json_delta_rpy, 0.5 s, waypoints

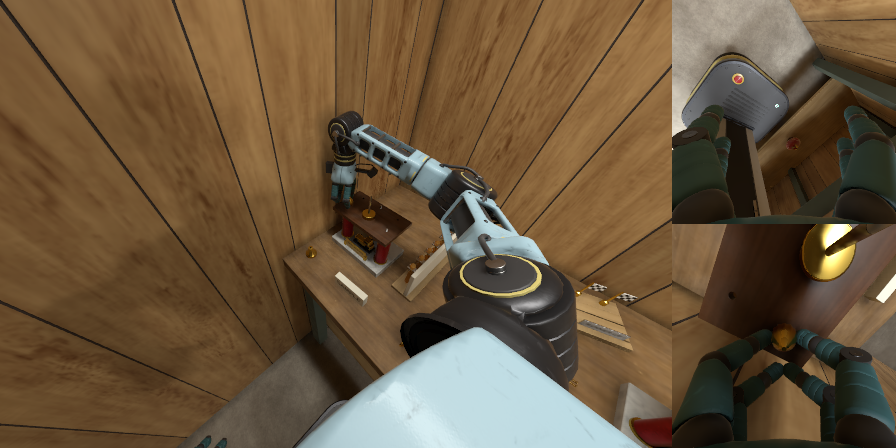R 503 -438 933, 0 0 -100, -53 85 0, 20, tips 19 -18 131, 19 18 131, -19 6 128, -19 -8 128. L 240 171 709, 11 -37 -92, 67 -65 34, 112, tips 19 66 131, 19 -66 131, -19 -66 131, -19 66 131. Base. Head -42 45. Camera 112 -56 1374, 53 -47 -71, -67 -74 0

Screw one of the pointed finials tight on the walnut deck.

{"right": {"position": {"x": -17.3, "y": 9.3, "z": 0.3}, "rotation": {"roll": -0.3, "pitch": -0.2, "yaw": 61.3}, "grip": 0.28, "thumb": {"thumb_x": 0.0, "thumb_y": -5.7, "thumb_z": -0.1}, "index": {"index_x": 0.0, "index_y": 4.9, "index_z": 0.0}, "middle": {"middle_x": 0.0, "middle_y": 16.6, "middle_z": 2.5}, "ring": {"ring_x": 0.0, "ring_y": -13.9, "ring_z": 2.0}}}
